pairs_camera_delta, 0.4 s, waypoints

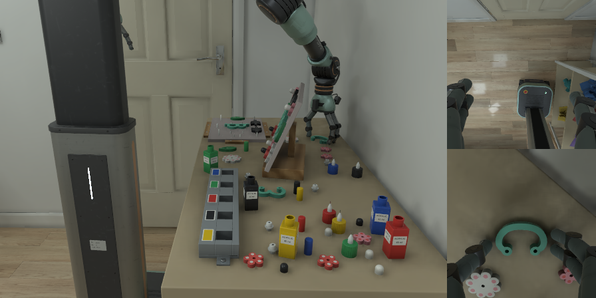R 332 -45 1329, 0 94 33, 61 26 -75, 79, tips 0 -49 146, 12 47 147, -12 47 147. L -466 -436 1644, 0 94 33, 100 3 -9, 126, tips 0 75 145, 12 -74 147, -12 -74 147. Base. Camera 420, 0 -94 -33

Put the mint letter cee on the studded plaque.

R: position x=+0 y=+3 z=+1 rotation rx=+0.0 ry=+0.1 rz=-0.1 grip=-1 thumb thumb_x=+0 thumb_y=+2 thumb_z=+0 index index_x=+0 index_y=-2 index_z=+0 middle middle_x=+0 middle_y=-2 middle_z=+0 | L: position x=-1 y=+0 z=+0 rotation rx=+0.1 ry=+0.0 rz=-0.1 | base forward=+0 left=+0 turn_left=+0.0
